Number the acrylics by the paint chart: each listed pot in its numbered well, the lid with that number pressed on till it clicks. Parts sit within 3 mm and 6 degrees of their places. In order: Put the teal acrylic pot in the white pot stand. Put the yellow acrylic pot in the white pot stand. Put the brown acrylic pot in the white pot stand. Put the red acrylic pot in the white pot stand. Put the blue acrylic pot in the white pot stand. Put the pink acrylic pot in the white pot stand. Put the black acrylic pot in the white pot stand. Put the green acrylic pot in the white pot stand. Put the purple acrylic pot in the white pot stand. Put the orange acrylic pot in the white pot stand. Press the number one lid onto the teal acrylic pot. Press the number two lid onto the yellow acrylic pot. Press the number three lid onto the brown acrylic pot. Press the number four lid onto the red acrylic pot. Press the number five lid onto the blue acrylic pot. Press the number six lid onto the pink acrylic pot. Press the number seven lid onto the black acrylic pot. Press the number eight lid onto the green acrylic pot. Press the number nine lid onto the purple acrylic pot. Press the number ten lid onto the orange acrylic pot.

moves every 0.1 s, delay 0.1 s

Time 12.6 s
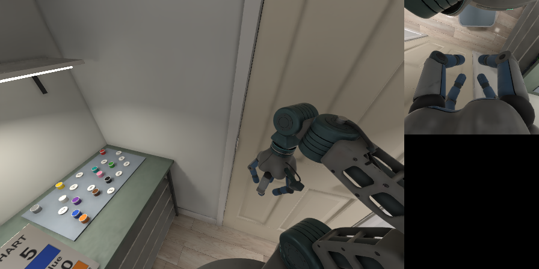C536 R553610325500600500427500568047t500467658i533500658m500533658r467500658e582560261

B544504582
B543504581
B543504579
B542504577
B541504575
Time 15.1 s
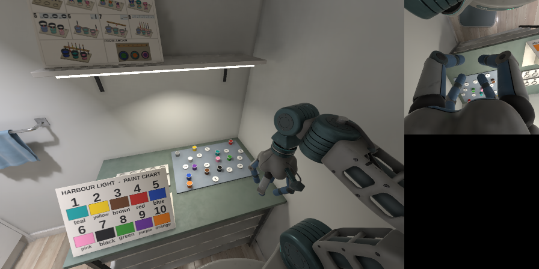C536 R554610325500600500427500569047t500467658i533500658m500533658r467500658e582560260

B503500503
B512500515
B526501532
B537501543
B541501543
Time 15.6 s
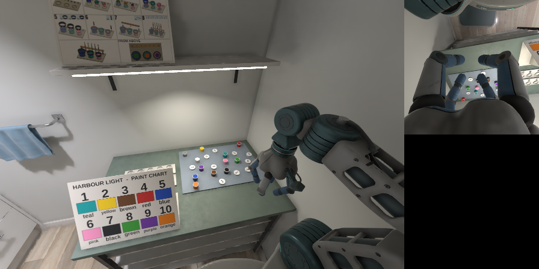C536 R554610325500600500427500569047t500467658i533500658m500533658r467500658e582560260

B538501541
B528500531
B514499512
hold
hold
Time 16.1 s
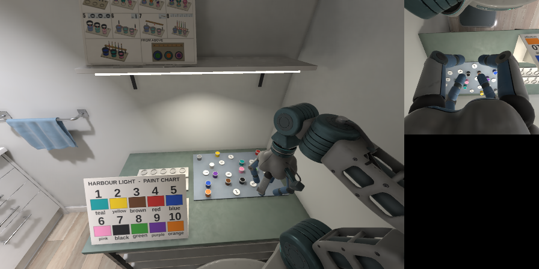C536 R554610325500600500427500569047t500467658i533500658m500533658r467500658e582560261

hold
hold
hold
hold
hold
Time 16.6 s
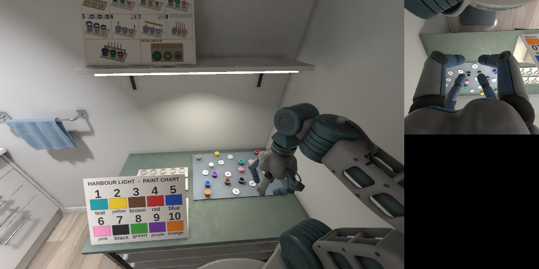C536 R554610325500600500427500569047t500467658i533500658m500533658r467500658e582560260

hold
hold
R501504506 B500500500
R502509513
R502515524
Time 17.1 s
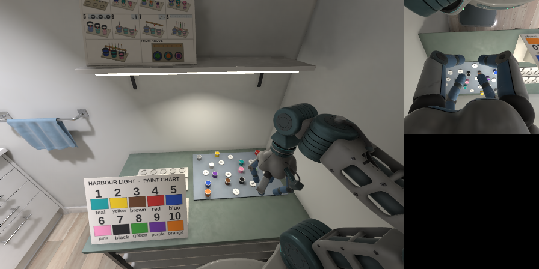C536 R554612328500600500427500569047t500467658i533500658m500533658r467500658e581559262

R503520532501501500500e491490521
R505526540502501500500
R506530545503501500500
R505531549503502500500
R505531549503502500500
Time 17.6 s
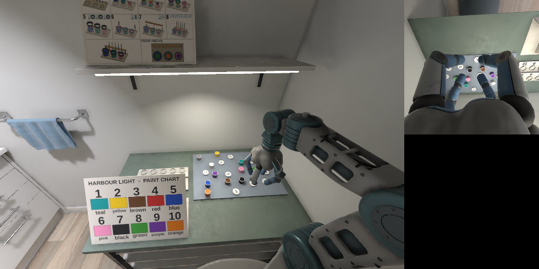C536 R556626349500600501429499570047t500467658i533500658m500533658r467500658e574555278

R506531548503501500500
R506530548504501500500
R505531549504502500500
R505531548504502499500
R505531548503502499500
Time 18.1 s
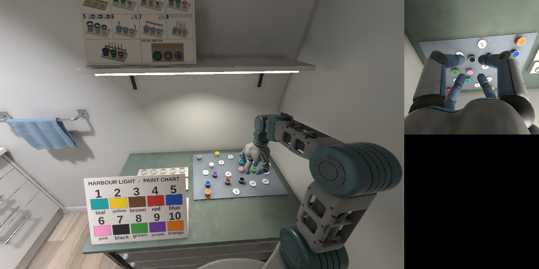C536 R559642374500600505431496572047t500467658i533500658m500533658r467500658e569557302

R505531548503502500500
R506531549503502500500
R506531549504501500500
R505531549503501500500
R505531548503501500500
